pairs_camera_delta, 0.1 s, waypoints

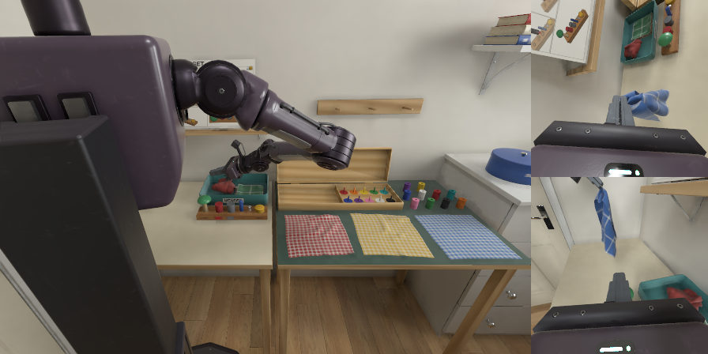R -209 -17 975, -91 20 37, 22 -53 82, 0. L -567 -137 926, 46 25 86, 3 96 -29, 1. Base. Camera 1482, -2 -88 -48

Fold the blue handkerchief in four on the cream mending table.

R: position x=+0 y=+0 z=+0 rotation rx=+0.2 ry=+0.1 rz=-0.5 | L: position x=+9 y=+10 z=-14 rotation rx=+1.3 ry=+2.8 rz=-0.4 grip=-1 | base forward=+0 left=+0 turn_left=+0.0
